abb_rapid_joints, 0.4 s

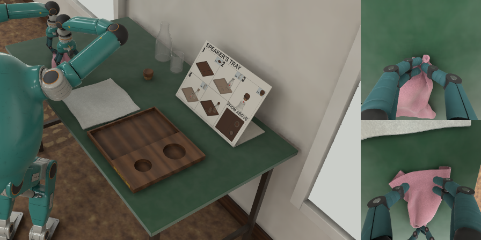R joints -34 141 82 119 -70 80 123, 417 -162 65, 1 -1 -100, -63 78 -2, 48, tips 0 -33 145, 12 33 147, -12 32 147. L joints 129 30 -80 64 -82 90 17, 594 -34 29, 0 0 -100, 70 -71 0, 0, tips 0 9 143, 12 -5 145, -12 -7 144. Torso joints 277. Base. Camera -1217 -821 1208, 77 5 -64, 13 -99 9
T_ROB_R: MoveAbsJ [-34.3,141.5,82.2,119.1,-69.9,80.4,123.5], vmax, fine, tool0;
T_ROB_R: g_MoveTo 47.9;
T_ROB_R: Set_thumb [0.0,-32.8,145.5];
T_ROB_R: Set_index [11.5,32.5,146.6];
T_ROB_R: Set_middle [-11.5,32.0,146.7];
T_ROB_L: MoveAbsJ [129.3,30.5,-80.4,64.4,-82.4,89.8,16.6], vmax, fine, tool0;
T_ROB_L: g_MoveTo 0.0;
T_ROB_L: Set_thumb [0.0,8.9,143.0];
T_ROB_L: Set_index [11.5,-5.5,145.1];
T_ROB_L: Set_middle [-11.5,-7.2,144.4];
Set_torso [276.8];
Set_base [0.0,0.0,0.0];

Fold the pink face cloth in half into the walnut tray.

T_ROB_R: MoveAbsJ [-38.9,141.4,80.7,118.7,-75.3,78.0,118.7], vmax, fine, tool0;
T_ROB_R: g_MoveTo 47.7;
T_ROB_R: Set_thumb [0.0,-32.9,145.4];
T_ROB_R: Set_index [11.5,32.2,146.5];
T_ROB_R: Set_middle [-11.5,31.6,146.8];
T_ROB_L: MoveAbsJ [129.1,30.3,-80.6,64.2,-82.4,89.8,16.5], vmax, fine, tool0;
T_ROB_L: Set_thumb [0.0,-9.2,132.9];
T_ROB_L: Set_index [11.5,9.7,137.4];
T_ROB_L: Set_middle [-11.5,6.5,138.0];
Set_base [-0.2,-0.1,0.0];
